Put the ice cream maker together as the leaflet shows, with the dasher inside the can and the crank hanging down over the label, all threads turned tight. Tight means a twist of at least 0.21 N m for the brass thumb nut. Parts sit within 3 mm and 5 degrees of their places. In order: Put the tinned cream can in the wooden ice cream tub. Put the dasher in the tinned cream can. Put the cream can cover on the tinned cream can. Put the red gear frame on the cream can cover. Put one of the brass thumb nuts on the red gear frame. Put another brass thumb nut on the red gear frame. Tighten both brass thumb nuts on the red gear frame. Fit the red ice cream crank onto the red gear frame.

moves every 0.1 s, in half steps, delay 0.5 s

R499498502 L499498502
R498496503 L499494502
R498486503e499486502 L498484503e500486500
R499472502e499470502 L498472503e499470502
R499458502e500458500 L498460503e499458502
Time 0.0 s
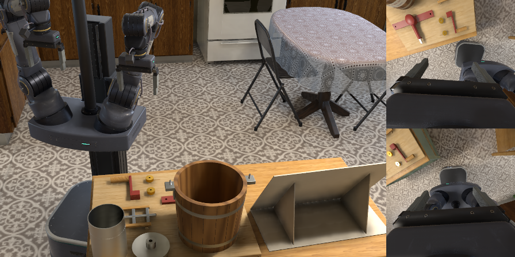C532 R376663607500600500402500520110e330628665 L458674585500600500402500520110e461632662

R498450503e501456498 L499450502e501456498
R498442503e502456497 L499442502e502456497
R499448502e501456498 L499446502e501456498
R499458502e500458500 L498456503e500458500
R498458503e499456502 L498458503e499456502
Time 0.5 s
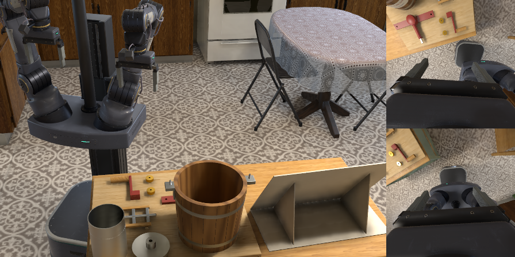C532 R376659607500600500402500520110e330625665 L458669585500600500402500520110e461629662

R498456503e500458500 L498456503e500458500
R498454503e500458500 L499454502e500458500
R499458502e500458500 L499458502e500458500
R499458502e500458500 L499458502e500458500
R498458503e500458500 L498456503e499458502
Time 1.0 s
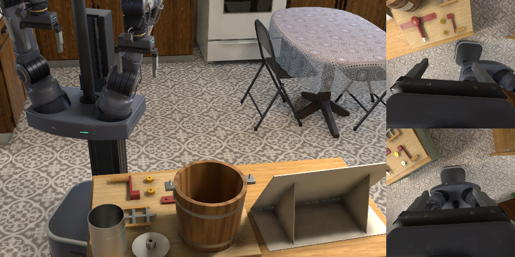C532 R376645607500600500402500520110e330613665 L458656585500600500402500520110e461617661

R498458503e499458502 L498458503e499458502
R498464503e498458503 L498464503e501458503
R498474503e495460504 L498472503e501462503
R498488503
R499496502
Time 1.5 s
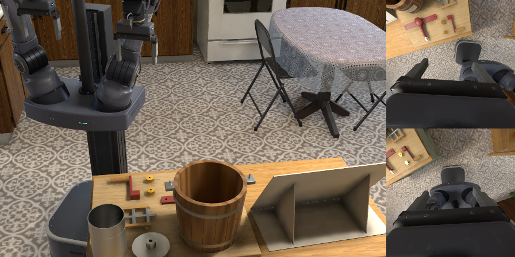C532 R376633607500600500402500520110e331600665 L458644585500600500402500520110e461604661

L499498502
hold
hold
hold
B501504502
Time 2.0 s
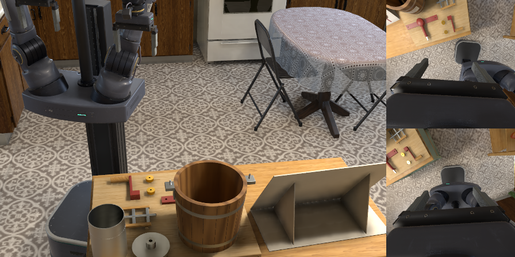C532 R376628607500600500402500520110e330592665 L458639586500600500402500520110e461596662

B502512506
B502523511
B503533516
B504542521
B505548524
B506555527
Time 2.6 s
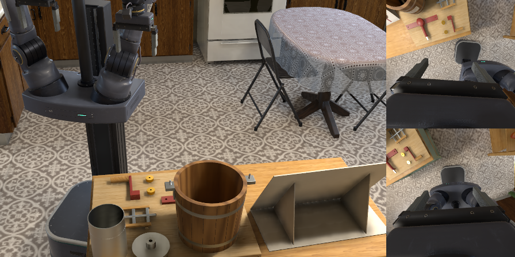C532 R376627607500600500402500520110e331593665 L458638585500600500402500520110e462597662

B507562530
B506565532
B506570534
B507570535
B507569534
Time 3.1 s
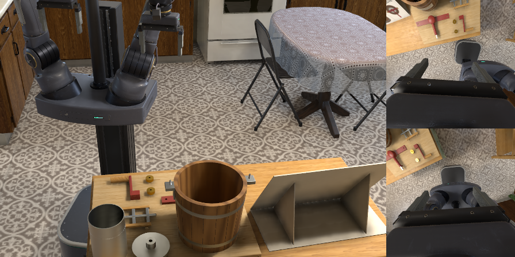C532 R399628601500600500401500514110e349593656 L482638585500600500401500514110e481597661

B507569534
B506565532
B506561530
B505556527
B505547523
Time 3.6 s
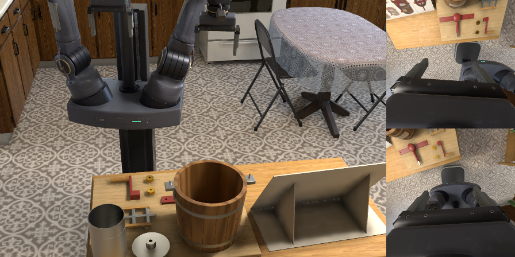C532 R443627594500600500400500502110e387593643 L527638588500600500400500502110e516597663

B504540520
B504531516
B503521511
B501512506
hold
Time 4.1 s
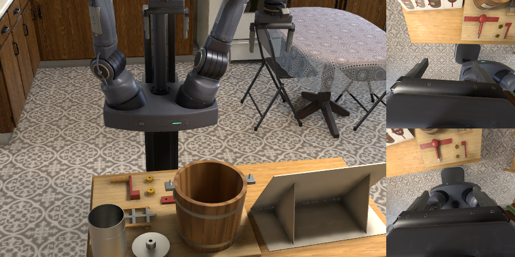C532 R486627592500600500400500490110e424593634 L570639596500600500400500490110e550597670

hold
hold
hold
hold
hold
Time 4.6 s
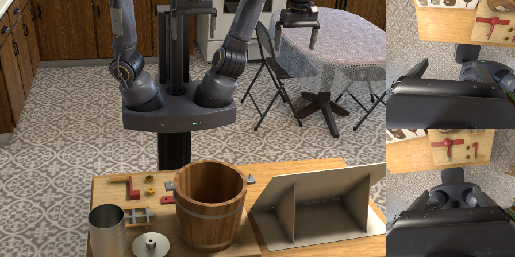C532 R504628593500600500401500485110e440593632 L589638601500600500401500485110e565597674

hold
E498500
E483502
E455506
E420511
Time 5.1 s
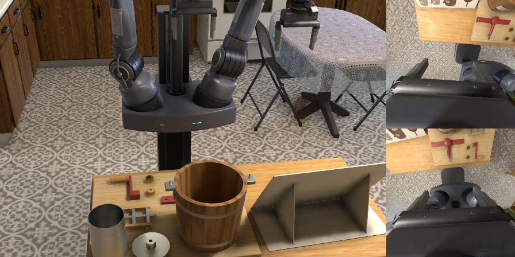C532 R504628593500600500401500485110e441593632 L588638601500600500401500485110e565597674

E389515
E370518
E366518
E377517
E403513
E439508
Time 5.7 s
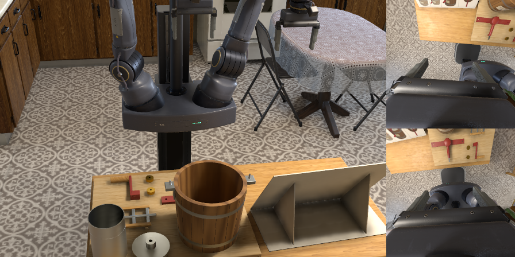C532 R504627593500600500401500485110e441593632 L588638601500600500401500485110e565597674

hold
hold
hold
hold
hold
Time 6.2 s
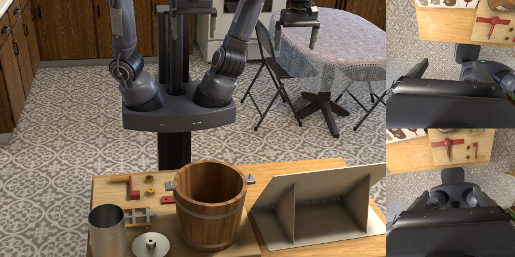C532 R504627593500600500401500485110e441593632 L588638601500600500401500485110e565597674

hold
R492510490498500500500
R483522473496498500500
R468542447494498498500
R457558426492498496500
R448570412490496496500
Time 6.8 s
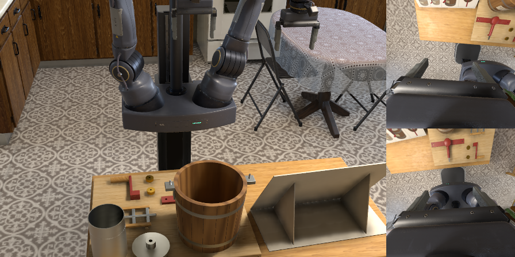C532 R504627593500600500401500485110e441593632 L588638601500600500401500485110e565597674

R444578404488496496500
R442580400488496498500
R444578400488496498500
R446578400486496497500
R444578400486496497500
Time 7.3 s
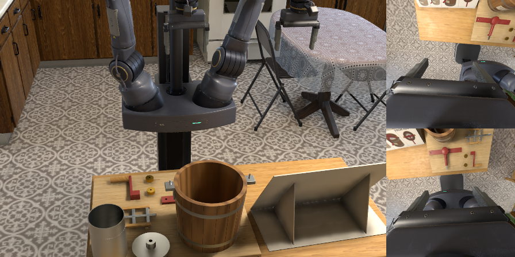C532 R497638580501600496401500483110e437593631 L588638601500600500401500485110e565597674

R444578400486496497500
R444578400488496496500
R444580400488496496500
R444580398486496497500
R446576400486498497500
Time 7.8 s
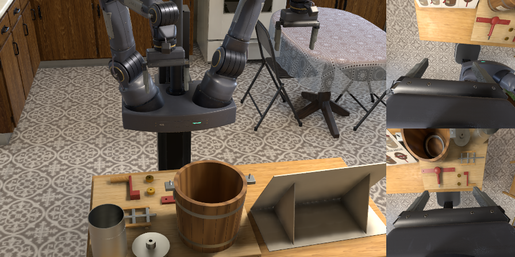C532 R481661550504599484402501479110e434595623 L588638601500600500401500485110e565597674

R446578398486498497500
R446578398486496497500
R446578400486496497500
R446580398486496497500
R448578400486496497500
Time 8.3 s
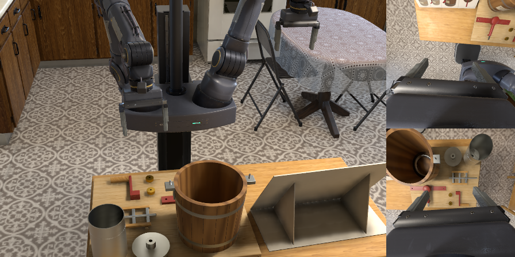C532 R468681526507597475403501476110e436599612 L588638601500600500401500485110e565597674

R450574404488496498500
R455564416488496498500
R467546439
R483526465494500498500
R493512482496500498500
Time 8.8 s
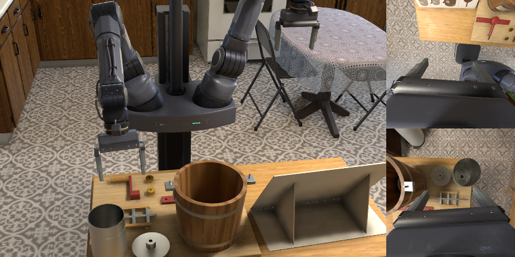C532 R453704496511593464404501472110e434615587 L588638601500600500401500485110e565597674

R498504492
hold
hold
hold
hold
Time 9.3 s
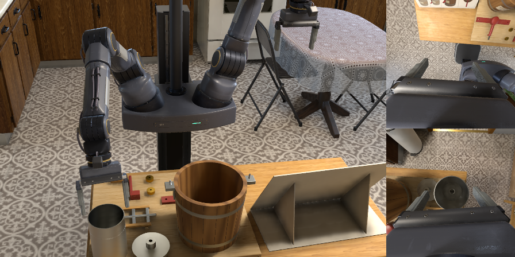C532 R445715482513590459405500470110e431628577 L588638601500600500401500485110e565597674

hold
R498496504
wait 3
R500514506
R500530508
R500544508
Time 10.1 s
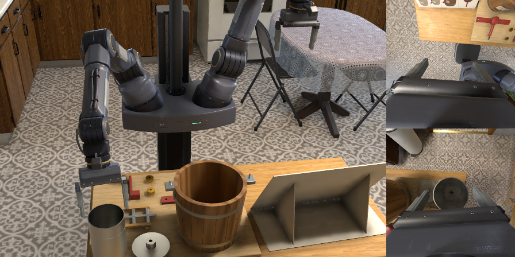C532 R445715482513590458405500470110e430629577 L588638601500600500401500485110e565597674

R500550504498500498500
R500546502
R498536502500500500460
R500518502500500500460
R500504502498500500460
R500500504500500500460
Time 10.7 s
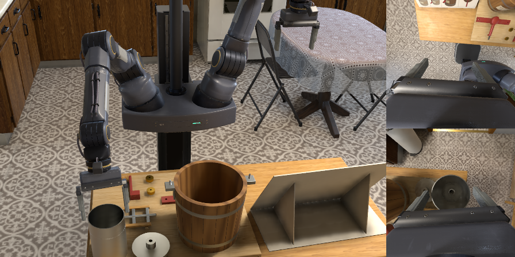C532 R445721483513590459405500470110e430630576 L588638601500600500401500485110e565597674

R500500502500500500490
R500500502500500500490
R500496502500500500490
R500484502
R500464502
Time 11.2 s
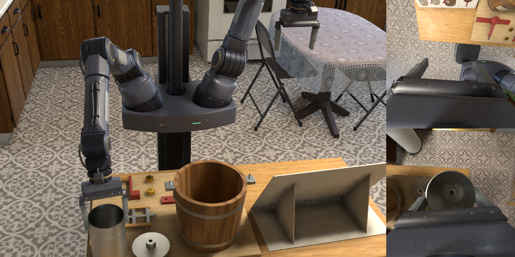C532 R445729483513590458404500470103e430634573 L588638601500600500401500485110e565597674

R500428502
R498396502
R498374502
R498368502
R500364502
R504366504
